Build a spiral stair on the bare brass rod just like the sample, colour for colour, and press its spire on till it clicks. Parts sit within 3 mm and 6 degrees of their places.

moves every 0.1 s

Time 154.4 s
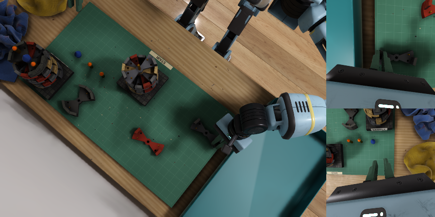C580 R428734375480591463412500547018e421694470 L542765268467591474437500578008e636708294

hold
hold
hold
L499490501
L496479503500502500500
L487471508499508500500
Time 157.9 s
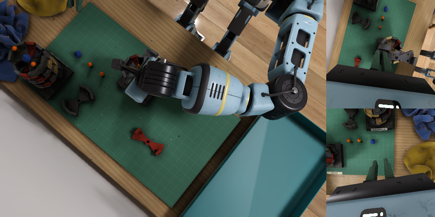C580 R428734375480591463412500547018e421695469 L477717311466590525558500581007e570690291

L486504511501500500500
L488506510
L494506504
L499508501
L500510500
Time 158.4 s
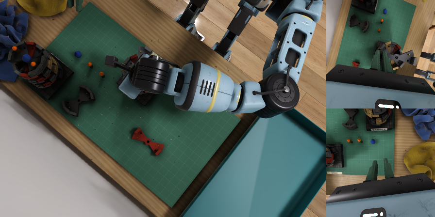C580 R428734375480591463412500547018e421695469 L473721314465590526558499581007e566691292

L500507500
hold
hold
L501506500
L500512500
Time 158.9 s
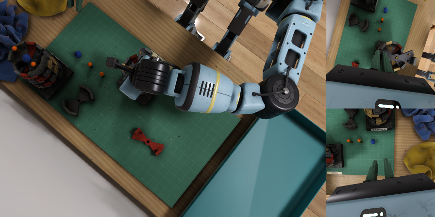C580 R428734375480591463412500547018e421695469 L473724314465590526558499582007e566693292

L500515500
L500514500
L501513500
L501510500
L500506500
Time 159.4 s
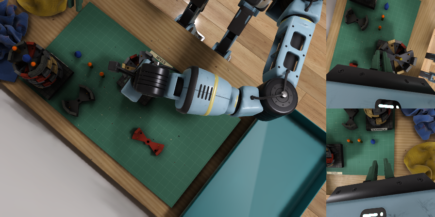C580 R428734375480591463412500547018e421695469 L473730314465590526558499582007e567697291

hold
hold
L500500500500500500500
hold
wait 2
L500500500500500500511
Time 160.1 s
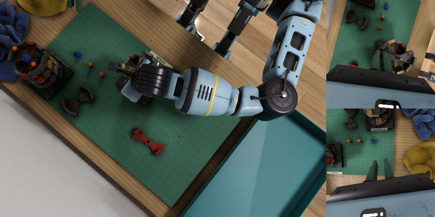C580 R428734375480591463412500547018e421695469 L473730314465590526558499582010e567697291

hold
hold
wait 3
L501492499
L503484497500499500500
L507480489500494500500
